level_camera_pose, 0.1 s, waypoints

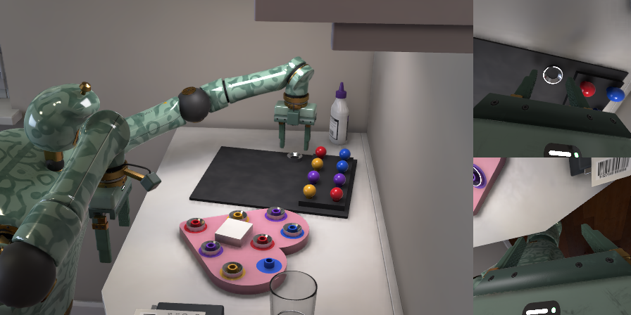R -230 649 983, 0 100 0, -12 0 -99, 110. L 157 756 1612, 0 100 0, 97 0 -25, 57. Base. Camera 808, 0 44 90, 100 1 0
R443662496500600500488500401110 L539689653500600500597500475057 B500500500

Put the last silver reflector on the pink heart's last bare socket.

L539689653501600502597500475057
